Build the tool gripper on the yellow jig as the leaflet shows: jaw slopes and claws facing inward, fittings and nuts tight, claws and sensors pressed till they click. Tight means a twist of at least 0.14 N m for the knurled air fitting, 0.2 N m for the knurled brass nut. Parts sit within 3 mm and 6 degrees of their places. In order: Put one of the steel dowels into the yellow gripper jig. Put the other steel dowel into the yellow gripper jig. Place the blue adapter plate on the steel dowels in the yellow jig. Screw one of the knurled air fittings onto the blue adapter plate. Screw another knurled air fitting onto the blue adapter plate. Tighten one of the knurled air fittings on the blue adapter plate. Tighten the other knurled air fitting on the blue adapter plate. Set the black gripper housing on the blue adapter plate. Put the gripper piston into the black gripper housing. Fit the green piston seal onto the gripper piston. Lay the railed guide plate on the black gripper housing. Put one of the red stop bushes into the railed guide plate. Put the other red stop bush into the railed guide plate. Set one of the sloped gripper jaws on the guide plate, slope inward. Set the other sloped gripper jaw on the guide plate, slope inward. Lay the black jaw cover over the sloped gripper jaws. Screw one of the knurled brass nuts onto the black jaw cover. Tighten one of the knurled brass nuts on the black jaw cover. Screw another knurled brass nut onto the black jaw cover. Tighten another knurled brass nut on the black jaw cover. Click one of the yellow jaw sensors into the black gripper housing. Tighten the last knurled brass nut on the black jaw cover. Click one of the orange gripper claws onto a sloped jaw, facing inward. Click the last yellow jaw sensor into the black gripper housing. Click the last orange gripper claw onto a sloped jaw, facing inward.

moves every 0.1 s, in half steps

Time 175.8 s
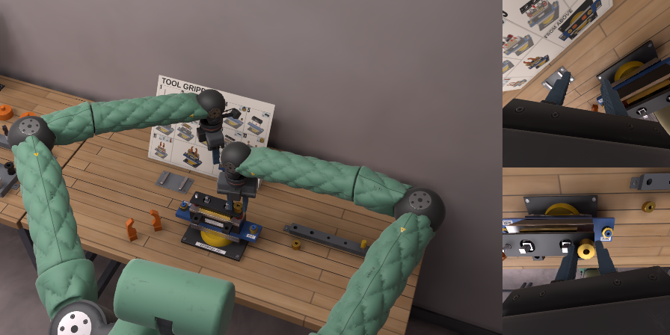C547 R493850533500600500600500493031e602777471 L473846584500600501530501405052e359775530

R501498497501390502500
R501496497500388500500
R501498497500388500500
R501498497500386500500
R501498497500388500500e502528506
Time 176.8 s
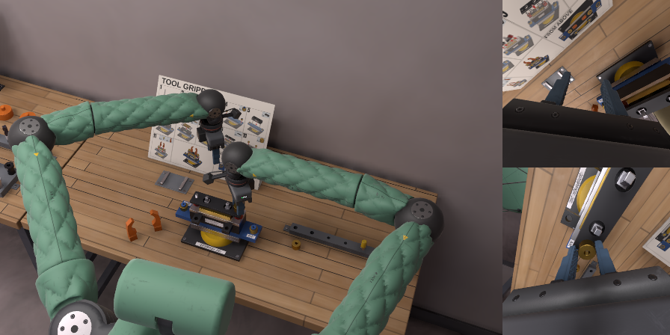C547 R493850533500600500459500591031e604788472 L473846584500600501530501405052e359775530

R501498497502388499500
R499496498500388500500e494524508
R501496497500388500500
R501498496500386500500
R501498496500388500500e496520506
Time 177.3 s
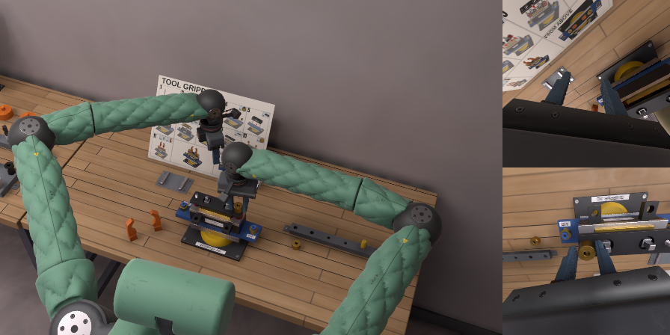C547 R493850533500600500401500511031e604793472 L473846584500600501530501405052e359775530

R501498497500388500500
R501496497502386499500
R501498497502386499500
R499496498500392500500e496516506
R499498498500434500500
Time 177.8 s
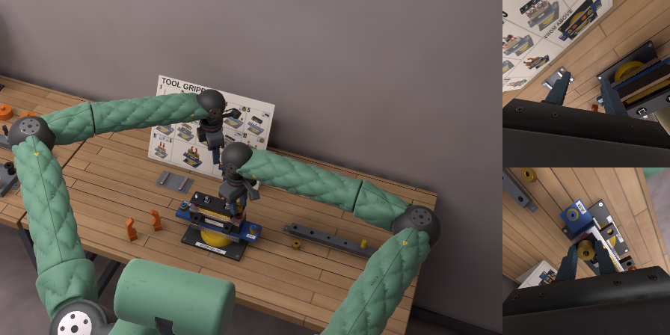C547 R493850533500600500436500423031e604796473 L473846584500600501530501405052e359775530

R501496497500476500500
hold
R501496497500500500469
hold
hold
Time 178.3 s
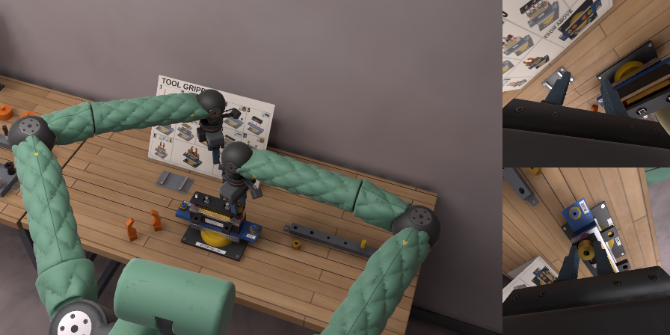C547 R493850533500600500439500421026e604796473 L473846584500600500530500405052e359775530

hold
R501498496500508500500
R501498496500546500500
R501498496500588500500
R501498496500608500500e498494501
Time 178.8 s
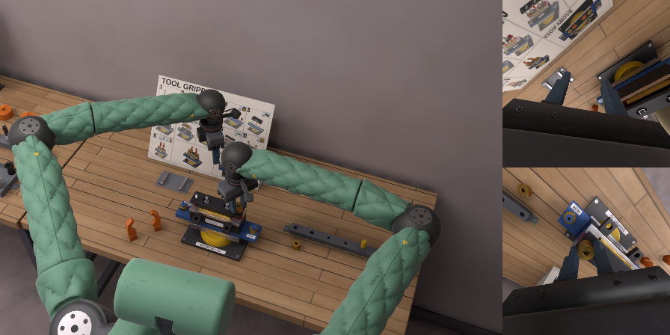C547 R493850533500600500412500453026e604795473 L473846584500600501530501405052e359775530

R501498496500614500500
R501498496500614500500
R501498496500614500500
R501498496500614500500
R501498496500616500500e496488501
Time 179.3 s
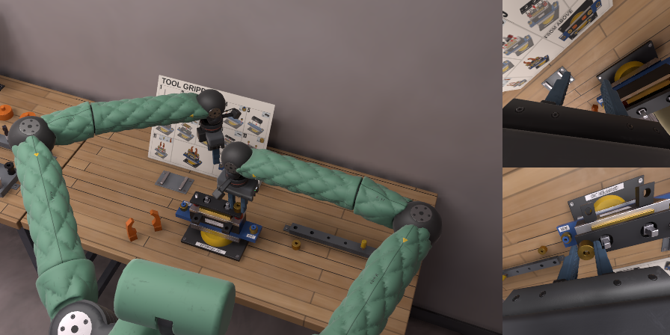C547 R493850533500600500414500551026e604792472 L473846584500600500530500405052e359775530

R501498496500614500500
R501498496500616500500
R501498496500614500500
R501498496500614500500
R501498496500616500500e496488501
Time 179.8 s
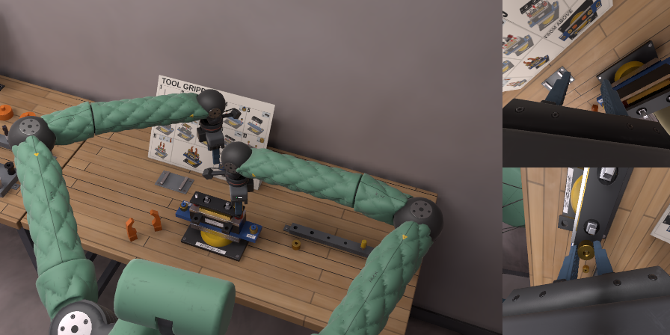C547 R493850533500600500500500600026e603788472 L473846584500600500530500405052e359775530

R502498495500614500500
R502498495500614500500
R502498495500616500500e492488503
R501498496500614500500
R501498496500614500500
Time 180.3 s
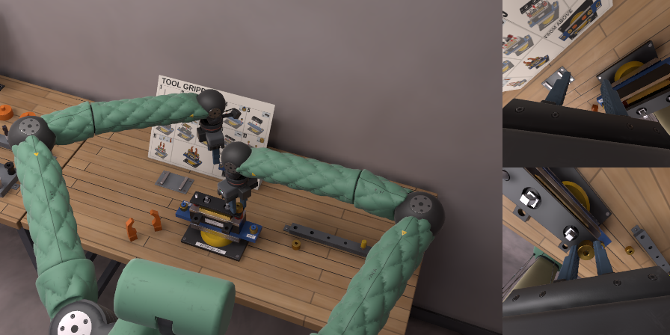C547 R493850534500600500586500551026e603782471 L473846584500600501530501405052e359775530

R500498494500614500500
R500498494500616500500e494482500
R500498494500612500500
R500498494500614500500
R500498494500614500500
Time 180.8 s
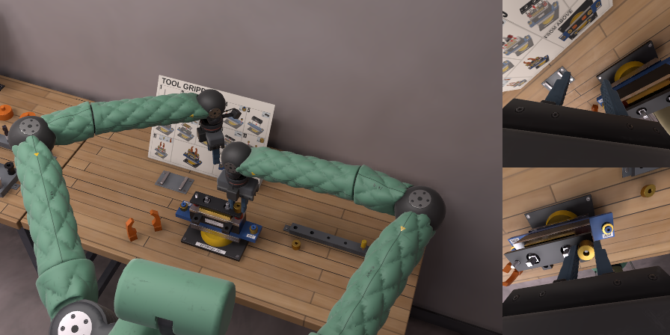C547 R493850534500600500587500452026e601776470 L473846584500600500530500405052e359775530

R500498494500614500500e490480501
R500498494500612500500
R500498494500614500500
R500498494500612500500
R500498494500606500500e486480503
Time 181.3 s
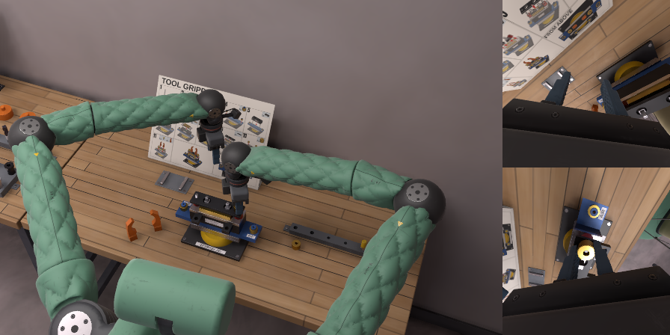C547 R493850533500600500505500400026e599768469 L473846584500600500530500405052e359775530

R500498494500570500500
R501498496500528500500
hold
hold
R499498496500500500510
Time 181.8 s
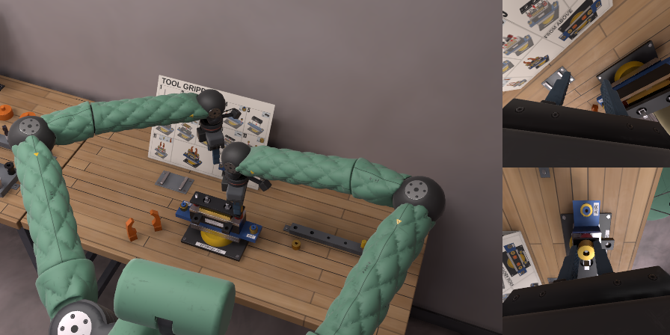C547 R493850533500600500484500401026e598765469 L473846584500600500530501405052e359775530

R499498496500500500505
hold
hold
R501496497501494502500
R503496497501454502500
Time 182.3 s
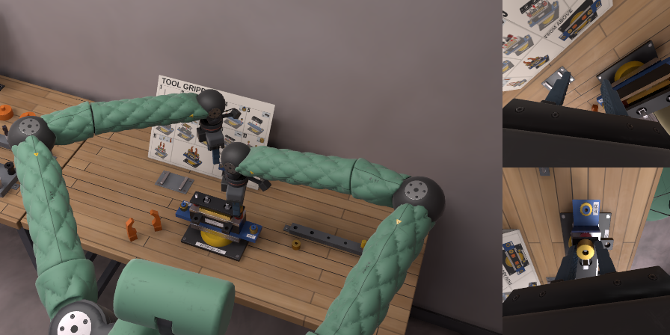C547 R493850533500600500489500401031e598766469 L473846584500600500530500405052e359775530

R503498497500412500500
R501498497500392500500
R499496498502388499500e502538512
R501498497502386499500
R501496496502386499500
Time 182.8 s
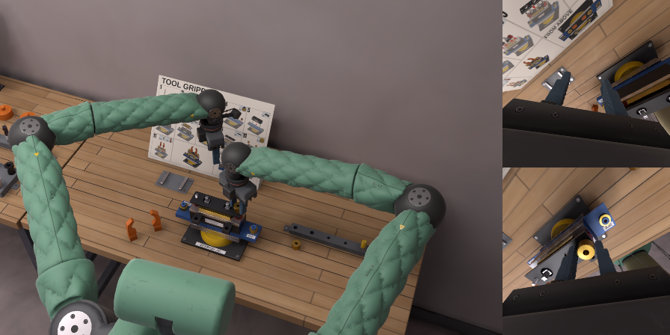C547 R493850533500600500577500437031e601773470 L473846584500600500530500405052e359775530

R501498496500386500500e503536509
R501498497500388500500
R501498497500388500500
R501498497500390500500
R501496497500388500500e502528506
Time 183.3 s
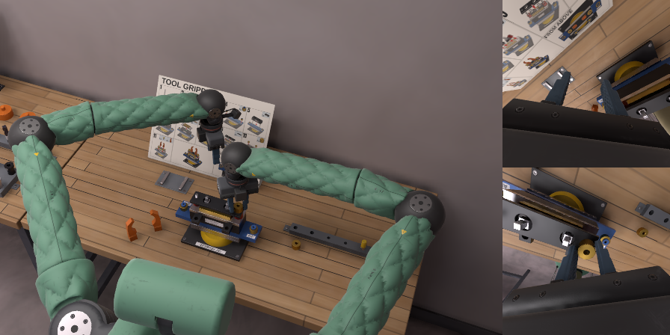C547 R493850533500600500594500534031e602781471 L473846584500600500530500405052e359775530

R501498497500388500500
R501498497500386500500
R501496497500386500500
R501496497501390502500e500526506
R501498496501388502500
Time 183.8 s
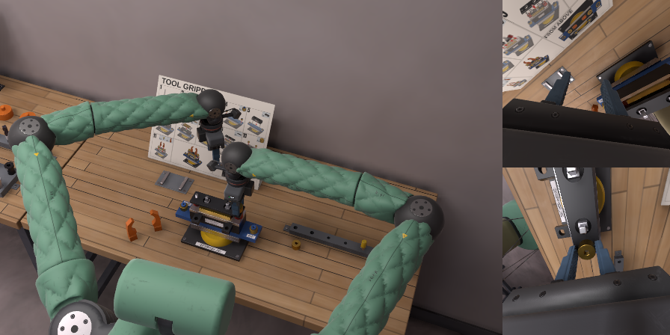C547 R493850533500600500519500598031e603786472 L473846584500600500530500405052e359775530

R501498497500386500500
R501498497502388499500
R499498498500386500500e494524508
R501498496500386500500
R501496496500386500500
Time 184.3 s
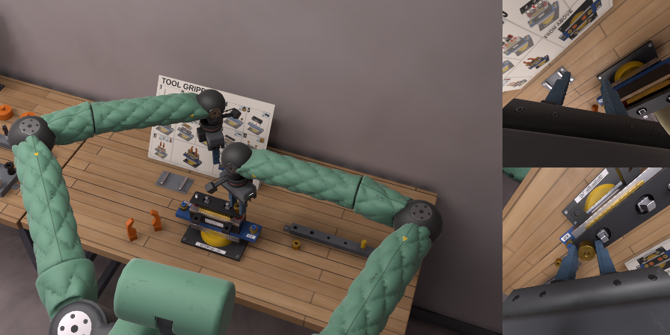C547 R493850533500600500426500567031e604790472 L473846584500600500530500405052e359775530

R501496497500386500500
R501498497500388500500e496520506
R501498497500386500500
R501496497500386500500
R499496498500386500500
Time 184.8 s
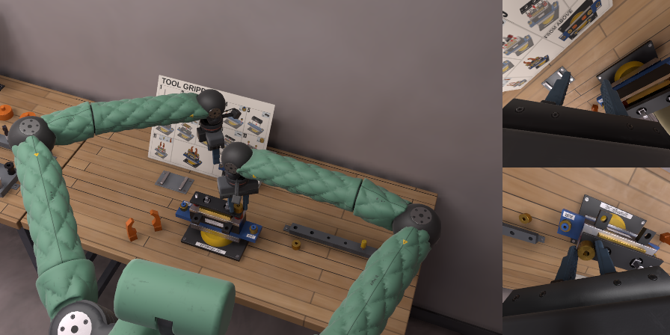C547 R493850533500600500405500470031e604795473 L473846584500600501530501405052e359775530

R501498497502388499500e496520506
R501498497501396502500
R501496497500434500500
R501498497500476500500
hold
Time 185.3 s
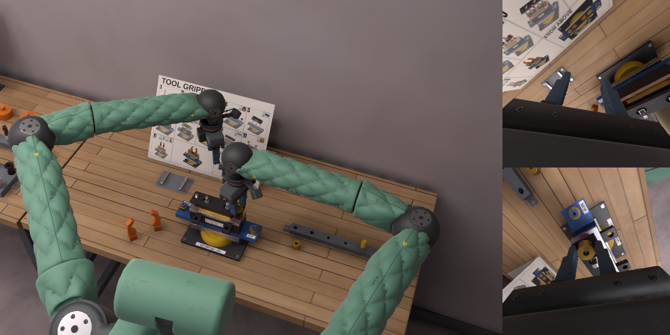C547 R493850533500600500439500421031e604797473 L473846584500600501530501405052e359775530

R501498496500500500469
hold
R501496497
hold
R501496496500508500500
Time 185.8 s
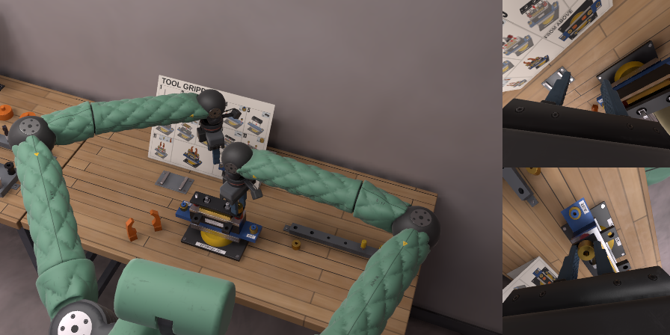C547 R493850533500600500439500421026e604797473 L473846584500600500530500405052e359775530

R501496496500546500500e493498505
R501496496500588500500
R501496496500610500500
R501496496500612500500
R501496496500612500500e493494505
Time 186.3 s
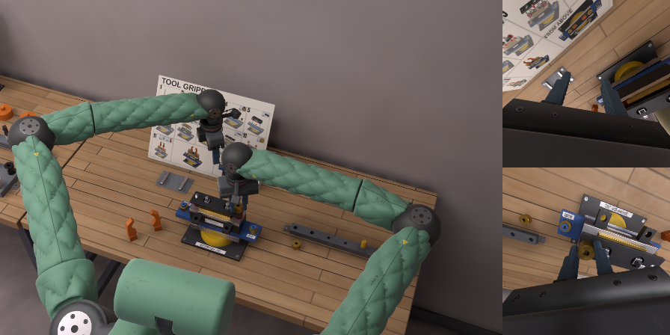C547 R493850533500600500400500492026e604795473 L473846584500600500530500405052e359775530

R501496496500612500500
R501496496500614500500e496488501
R501496496500614500500
R501496496500612500500
R501496496500614500500
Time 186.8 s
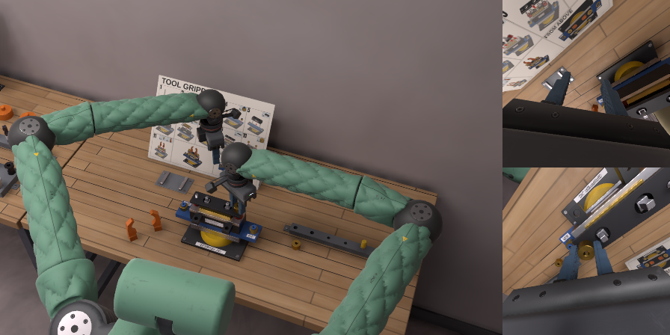C547 R493850533500600500442500581026e604791472 L473846584500600500530500405052e359775530

R501496496500614500500e496490501
R502496495500614500500
R502496495500616500500
R502496495500612500500e496490501
R502496495500612500500
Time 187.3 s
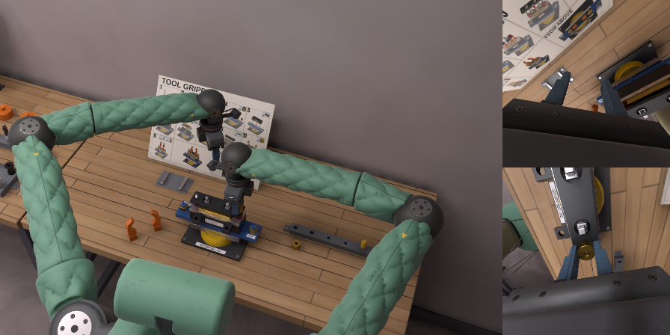C547 R493850534500600500540500591026e603786472 L473846584500600500530500405052e359775530

R502496495500612500500
R502496495500614500500e492488503
R502496495500614500500
R502496493500616500500
R500496494500612500500e492486503
